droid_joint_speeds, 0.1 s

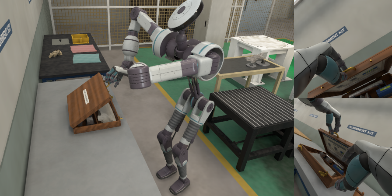R joints 45 112 -89 129 -108 -55 172, 382 -457 121, 64 29 -71, 65 30 70, 71, tips 21 12 153, 30 103 154, 6 103 154. L joints 113 -2 -112 127 -2 -114 111, 517 -259 254, 74 -20 -65, -63 16 -76, 6, tips 20 -43 153, 30 -69 154, 5 -70 155. Torso joints 478. Base. Camera 1146 1071 950, -51 -70 -49, -82 57 4

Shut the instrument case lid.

[-0.01, -0.04, -0.02, -0.02, 0.01, 0.01, -0.03, 0.41, 0.000, 0.000, 0.000, 0.000, 0.000, 0.000, 0.000, 0.000, 0.000, -0.48, 0.09, 0.08, -0.04, -0.57, -0.02, -0.36, 1.00, 0.000, 0.000, 0.000, 0.000, 0.000, 0.000, 0.000, 0.000, 0.000, 0.015, 0.000, 0.000, 0.00]
